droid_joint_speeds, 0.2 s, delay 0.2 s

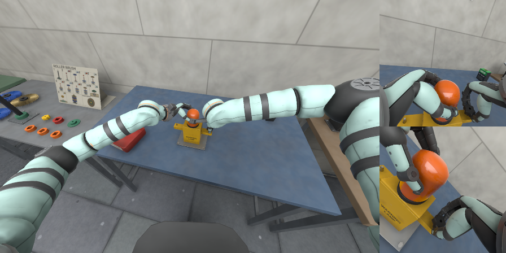R joints 98 43 -96 104 80 -86 130, 531 -78 953, 0 0 -100, 98 -21 0, 23, tips 12 21 105, 18 57 106, 3 55 105. L joints 56 43 -47 103 64 -46 95, 549 2 1011, -3 -82 -57, -100 4 0, 48, tips 13 -7 105, 18 -67 105, 4 -69 105. Torso joints 264. Base. Camera 132 3 1391, 68 2 -73, 3 -100 0

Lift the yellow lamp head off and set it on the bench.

[-0.05, 0.11, 0.07, 0.06, -0.14, 0.24, -0.44, 0.90, 0.005, 0.005, -0.005, 0.000, 0.000, 0.000, 0.000, 0.000, 0.000, 0.00, 0.00, 0.00, 0.00, 0.00, 0.00, 0.00, 0.59, 0.000, 0.000, 0.000, 0.000, 0.000, 0.000, 0.000, 0.000, 0.000, 0.000, 0.000, 0.000, 0.00]
